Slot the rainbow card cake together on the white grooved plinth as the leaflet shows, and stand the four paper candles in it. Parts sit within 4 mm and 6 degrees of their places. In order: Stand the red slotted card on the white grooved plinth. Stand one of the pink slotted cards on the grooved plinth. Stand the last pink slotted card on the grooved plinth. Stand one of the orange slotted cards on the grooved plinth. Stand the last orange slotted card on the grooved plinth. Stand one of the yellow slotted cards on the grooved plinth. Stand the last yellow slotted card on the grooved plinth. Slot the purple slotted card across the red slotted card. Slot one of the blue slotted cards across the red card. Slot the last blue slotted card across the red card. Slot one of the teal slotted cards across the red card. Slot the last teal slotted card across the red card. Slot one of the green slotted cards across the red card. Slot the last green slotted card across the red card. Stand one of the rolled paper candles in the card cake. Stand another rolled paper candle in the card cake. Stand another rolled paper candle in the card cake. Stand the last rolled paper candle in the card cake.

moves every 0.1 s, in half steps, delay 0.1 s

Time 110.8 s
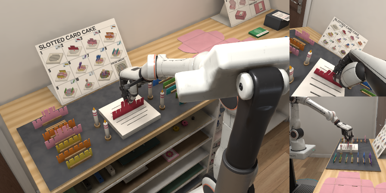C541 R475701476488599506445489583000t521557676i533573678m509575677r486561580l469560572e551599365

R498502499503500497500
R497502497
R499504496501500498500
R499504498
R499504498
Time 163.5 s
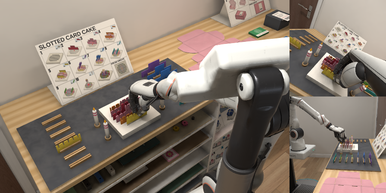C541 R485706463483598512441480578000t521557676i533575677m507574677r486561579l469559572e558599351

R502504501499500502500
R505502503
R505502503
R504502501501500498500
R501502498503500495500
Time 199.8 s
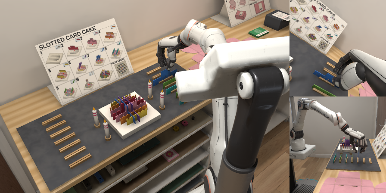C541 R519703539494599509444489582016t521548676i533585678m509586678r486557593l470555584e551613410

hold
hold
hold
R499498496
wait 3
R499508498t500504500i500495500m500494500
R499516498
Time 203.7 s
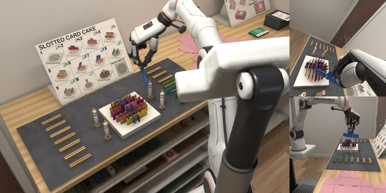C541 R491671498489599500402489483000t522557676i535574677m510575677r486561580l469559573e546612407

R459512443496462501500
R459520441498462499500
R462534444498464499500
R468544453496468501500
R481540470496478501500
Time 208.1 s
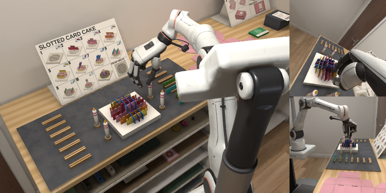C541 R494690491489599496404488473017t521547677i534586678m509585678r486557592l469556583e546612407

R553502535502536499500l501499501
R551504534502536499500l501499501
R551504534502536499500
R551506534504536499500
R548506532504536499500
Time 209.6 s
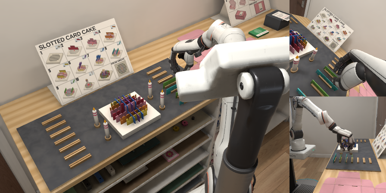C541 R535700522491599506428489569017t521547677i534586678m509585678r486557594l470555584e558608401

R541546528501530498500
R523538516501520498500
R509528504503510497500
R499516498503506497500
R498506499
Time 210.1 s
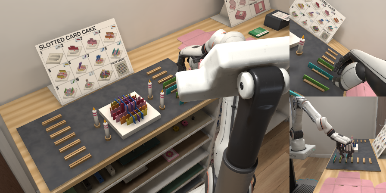C541 R543710528493599508443490582017t521547677i534586678m509585678r486557594l470555584e559610404

R499502498
hold
hold
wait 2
R500508500t500505500i500496500m500495500
R500518500
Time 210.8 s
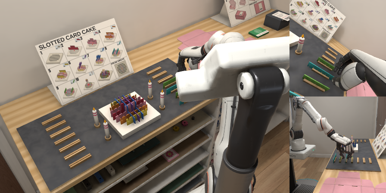C541 R543711528494599509444489582017t521548677i534586678m509585678r486557594l470555584e559610403

R500524500t500505500i500496500m500495500
R500520500t500505500i500496500m500495500
R499512498t500504500i500496500m500495500
Rt500505500i500495500m500495500
Rt499500500i500495500m500496500
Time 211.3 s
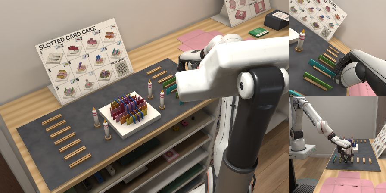C541 R543716528494599509444490582002t522555677i534579678m509577678r486557594l470555584e559611406

R501498498i500495500m500500499
Rt501512496i499497498m500494497r500500498l500500499
R501496498t503524491i498493496m499490495r500500496l500500496
R499486498t504533486i497489494m499485492r500500496l501501496
R498470499t504530487i497488495r500500496l501501496
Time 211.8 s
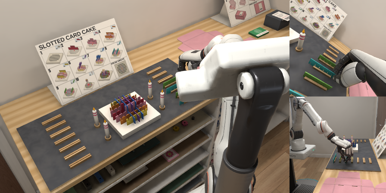C541 R543716528494599509444490582000t521557676i534575677m509576678r486557591l470556582e559611406

R492444494500492500500t503529488m498485492r500500496l501501496
R485422490500484500500r500500496
R465416478500474500500r500501496l500501497
R445426467500468500500r499501496l500501497
R434442462498466501500
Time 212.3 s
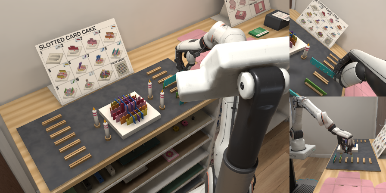C541 R537699525493599509432489573000t521558676i533575677m508575678r486557585l470557577e558608401

R431452459499464502500r499501496l500501497
R431462461499462502500
R432468463499462502500
R432474463496464501500r500502498l500501499
R434476462496464501500
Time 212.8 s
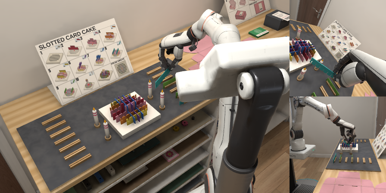C541 R519688515491599506412489546000t521558676i533575677m508575678r486558581l469559573e555607399

R433480460499462502500
R434484462499464502500
R434484464498464501500
R434486462496462501500
R431488461497462503500
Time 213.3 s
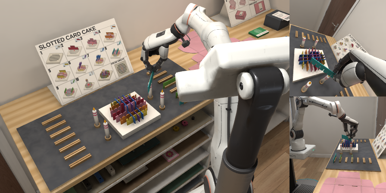C541 R500683505490599503402490514000t521558676i533575677m508575678r486560580l469559572e550608401

R431492461499464502500
R431494461498464501500
R429494459498462501500
R429496459499464502500
R424500457499464502500
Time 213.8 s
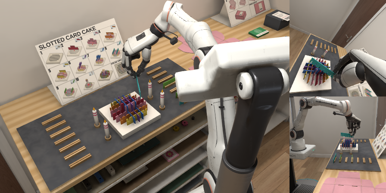C541 R481681494490599499403489479000t521558676i533575677m508575678r486560580l469559572e544612406

R422506457498464501500
R417514454498464501500
R422526457498468501500
R429540459498470501500
R458552474499480502500
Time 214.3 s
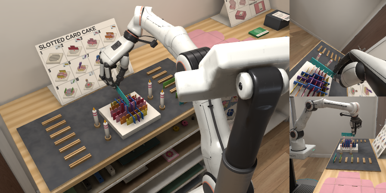C541 R460686482491599495415490449000t521558676i533575677m508575678r486560580l469559572e533617411

R484560488499488502500
R499548498
R502530499
R504514499
R504506499
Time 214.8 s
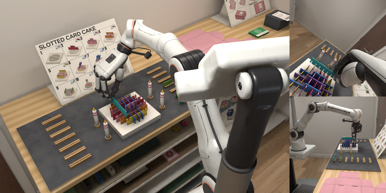C541 R456698480491599493419489442000t521558676i533575677m508575678r486560580l469559572e528621415

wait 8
R502498499
hold
hold
R504500499502498499500
R506502500502496501500
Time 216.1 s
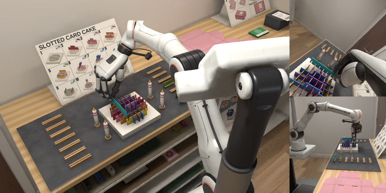C541 R456699480491599494419489442000t521558676i533575677m508575678r486560580l469559572e529621415

R508504500502496501500
R509508502500496500500
R506512500500496500500
R502518499
R501520498
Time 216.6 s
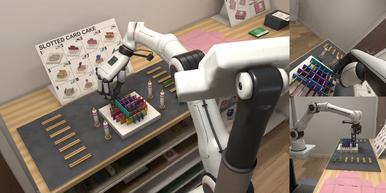C541 R457702480490599494421489439000t521558676i533575677m508575678r486560580l469559572e529622416

R502520499
R502512499
R502504499
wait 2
Rt501514495i499493497m500492496
R501500498t499500500i500499500m500499500
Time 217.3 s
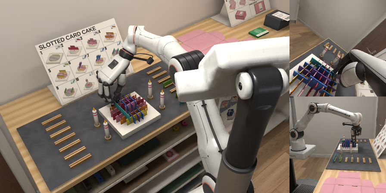C541 R457705481490599494421489439000t521558676i533575677m508575678r486560580l469559572e528623417

Rt500499500i500501500m500501500
Rt500499500i500502500m499502500
R502494499t500499500i500502500m500502500
R504486499500502500500t500498500i500503500m500503500
R513466503500508500500t500492500i500508500m500508500r500500504l501497503
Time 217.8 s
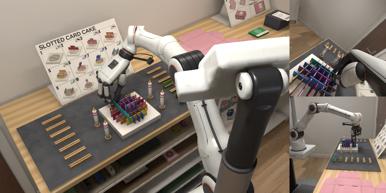C541 R457705480490599494421489439001t521555676i534578677m508578678r486560580l469559572e528623416

R529448507500514500500i500507500r500498505l500498504
R558444513500524500500m500505500r500496507l501497508
R582452519500532500500r500498508
R594464524501536502500l501499503
R594474524500536500500r500501505l501500502
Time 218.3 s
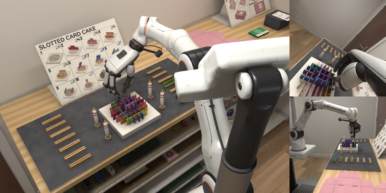C541 R468694484490599496412489454016t521548676i534585678m508585678r486556588l469556580e536616410

R589482521499536498500r500500503l501500502
R582488521499536498500r500500503
R582492521500538500500l500500503
R580494520500538500500
R579496518501536498500
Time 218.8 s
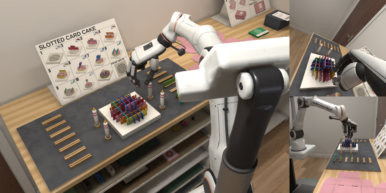C541 R492690491488599499401488488017t521548676i534585678m508585678r486557594l470556583e547608401

R578498518501536498500
R578500518499538498500
R576500519499536498500
R574504519501536498500
R576506519501536498500
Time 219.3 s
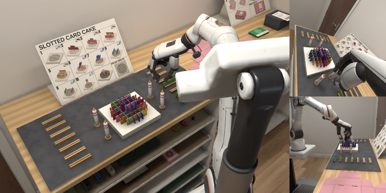C541 R514690497489599502403488523017t521548676i534585678m508585678r486557594l469556585e554604392

R578508518501536498500
R580514520501536498500
R580518520501536498500
R580522520501538498500
R582530521501538498500
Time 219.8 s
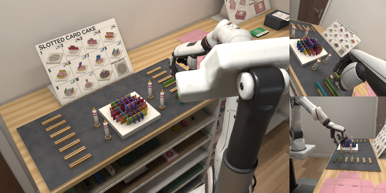C541 R535693503490599506417489555017t521548676i534585678m508585678r486557594l469556585e557603388

R582540521501536498500
R571554518501532498500
R558564515501530498500
R533552508501520498500
R511532501501510498500
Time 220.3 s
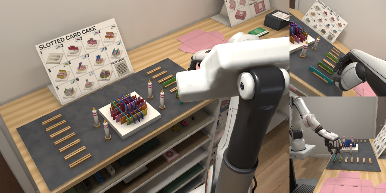C541 R556706509493599508440489579017t521548676i534585678m508585678r486557594l469556585e561603389

R500518500
R498510499501502498500
hold
hold
hold
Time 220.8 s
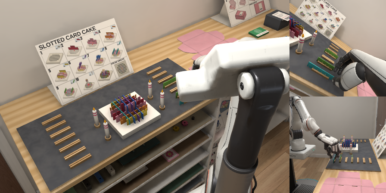C541 R557711509494599508444490582017t521548676i534585678m508585678r486557594l469556585e561604390

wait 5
R498498499
hold
hold
hold
R500510500t500504501i500497501m500495500
R498520501t500504501
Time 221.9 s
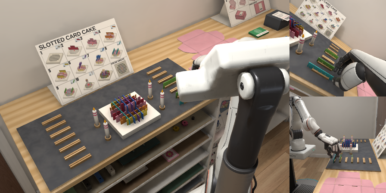C541 R557711509494599509444490582017t521548676i534585678m508585678r486557594l469556585e561604390

R498524499t500505500i500495500m500495500
R499518498t500507500i500494500m500495500
R499512498i500494500m500495500
Rt500506500i500494500m500495500
R499498498t500504498i499498499m500499499
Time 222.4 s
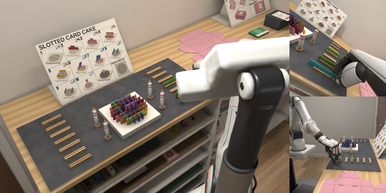C541 R557716509494599509444490582002t521555678i534578679m508577678r486557594l469556585e561605392

Rt502515494i498494497m500495496r500500497l501500498
Rt503526489i497490495m499489493r500500496l501501496
R499496498t504531487i497487494m499486493r500500496
R500482500t504529488r500500496l501501496
R498466501502498499500i498488495r500500496l501501497
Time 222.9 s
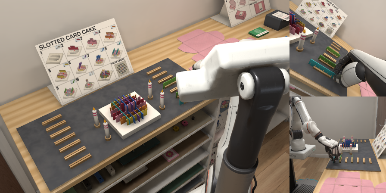C541 R557716509494599509444490582000t521558676i533575677m508576677r486557590l470557581e561605392

R491440498502488499500r500500496l501501497
R480418495500478500500r500501496l500501497
R462416492498470501500t503528488r500501496l500500497
R445428488498464501500r500501496l500501497
R436446486498462501500
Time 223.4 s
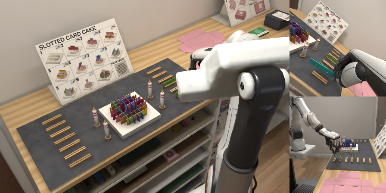C541 R552700509493599509433489573000t521558676i533575677m509575677r486558584l470558576e560603388

R432454485499460502500r499501497l500501497
R432464487499460502500
R432470487499462502500
R432476487498462501500r500502499
R432478487498460501500
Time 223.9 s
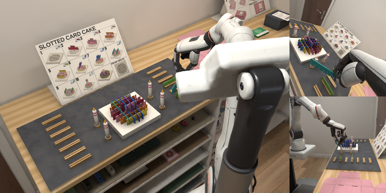C541 R534688505491599506411489544000t521558676i533575677m509575677r486558580l469559573e558604392

R432480487499460502500
R434482487499462502500
R434486487499462502500
R430488486499462502500
R430492486498462501500
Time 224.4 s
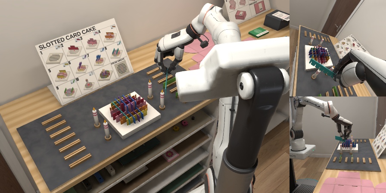C541 R516683502490599503401490509000t521558676i533575677m509575677r486560580l469559572e554608400

R430492486498462501500
R428496487499462502500
R425498485499462502500
R423502484498462501500
R419508485498462501500
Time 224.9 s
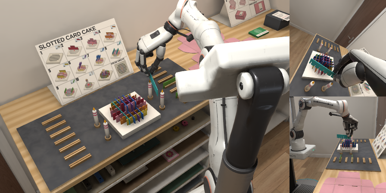C541 R496682498490599498404489473000t521558676i533575677m509575677r486560580l469559572e547614411

R417522483499462502500
R424538486501464502500
R447554490501474502500
R473564493498484501500
R495554497498492501500
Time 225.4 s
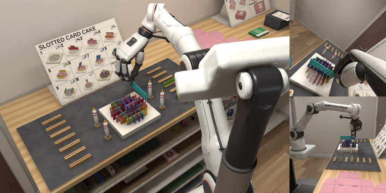C541 R476690494491599495418490443000t521558676i533575677m509575677r486560580l469559572e536625421

R501534498501498502500
R501516498
R501506498
R502502499
hold
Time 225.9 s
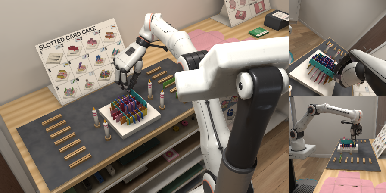C541 R475699494491599494420489441000t521558676i533575677m509575677r486560580l469559572e534627423

hold
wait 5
R503498497
hold
hold
hold
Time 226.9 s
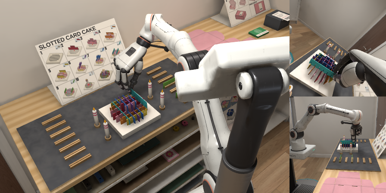C541 R475699494490599495420489441000t521558676i533575677m509575677r486560580l469559572e535627423

R497502497498502499500t502528488i497489495m499487493r499501499
R494508493
R496514495
R501516496
R501520498
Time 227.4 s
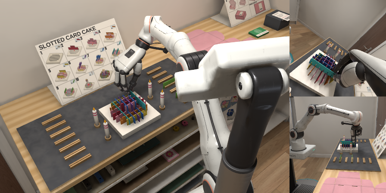C541 R474702493491599493420489442000t521558676i533575677m508575677r485561579l469559572e534627423

R499520498
R501512498
R501502498
hold
hold
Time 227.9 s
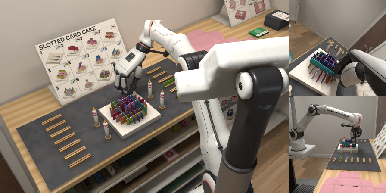C541 R474705493491599493419489442000t521558676i533575677m508575677r485561579l469559572e534627423

R502498499t501521492i498491497m499490495
R502500499t500507498i499497499m500496499
Rt500499500i500501500m500501500
Rt500499500i500501500
R501494498t500499500i500502500m500502500
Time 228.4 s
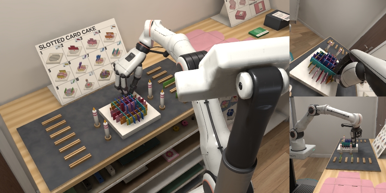C541 R474706493491599493419489442000t521556676i533577677m508576677r485561579l469559572e534627424

R501484498t500499500i500502500m500502500
R502460499500502500500t500494500i500506500m500506500r500499502l500499502
R504438501500504500500t500492500i501507500m500507500r501496504
R517434510500514500500t500494500r500498509l501497507
R533444522500528500500r500499506l501498505
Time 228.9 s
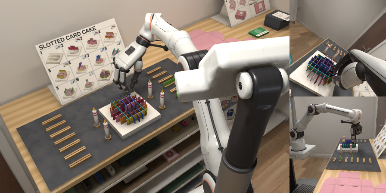C541 R475696493491599494418489444013t521549676i533584677m508583677r486558582l469558574e535626422

R548462530500536500500r500500504l501497505
R557480534500536500500r500500503l501498504
R558494536500538500500
R553500535500538500500t500499500r500500503
R553504533502538499500m501501500r500500503l501501502
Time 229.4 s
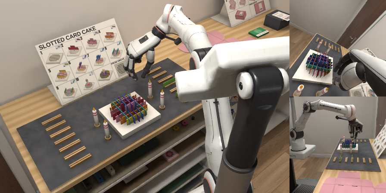C541 R488689503490599496404489474016t521548676i534585677m508585677r486558590l470554582e543620418

R550506532502538501500r500500503
R548506530502538501500r500500503l500501502
R545508529504538499500
R547512529504538499500
R547512529502538499500
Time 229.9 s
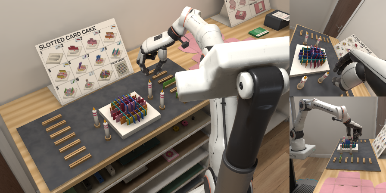C541 R500691511489599499401489507017t521547676i534585677m509586677r486557594l470555584e549616413

R545514529502538499500
R543514530504538499500
R545516529503536497500
R545516529503538497500
R547520529502538499500
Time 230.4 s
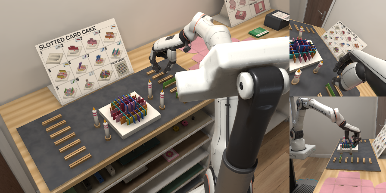C541 R514696521490599504411489544017t521547676i534585677m509586677r486557594l470555584e553613409

R547522529502538499500
R548526530504538499500
R548530532503538497500
R546536531503536497500
R541538528503530497500
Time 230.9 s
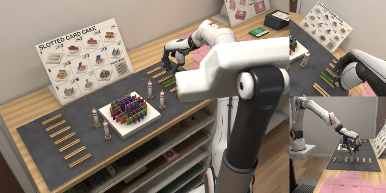C541 R527703531492599507432489573017t521547676i534585677m509586677r486557594l470555584e555612407

R528534517501522498500
R514524506501512498500
R504516501504506499500
hold
R499502498
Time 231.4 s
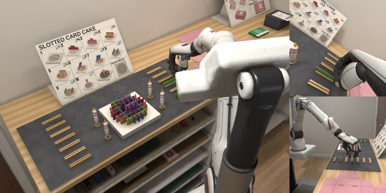C541 R532711535493599509444489582017t521547676i534585677m509586677r486557594l470555584e555612409

R499500498
hold
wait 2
R501508498t500505500i500497500m500496500
R501518498500502500500
R501522498i500497500m500496500
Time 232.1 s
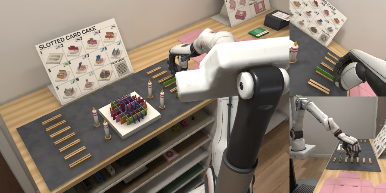C541 R532712535493599509444489582016t521548676i534585677m509585678r486557594l470555584e555613409

R499518498t500504500i500497500m500496500
R499510496t500504500i500497500m500496500
Rt500504500i500496500m500495500
Rt500504500i500496500m500495500
Rt500504500i500496500m500495500
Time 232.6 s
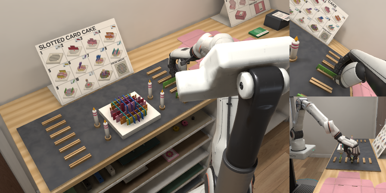C541 R532716534494599509444489582002t521555677i534579678m509578678r486557594l470555584e555613410

Rt500499500i500496501m499501500
Rt500501499i500498500m499498499
R499486498t501513496i499496498m499493497r500500498l500500499
R499468498500498500500t503525491i497492495m499488494r500500496l501500496
R494440493502492499500t504533486i497488494m499485492r500500496l501501496
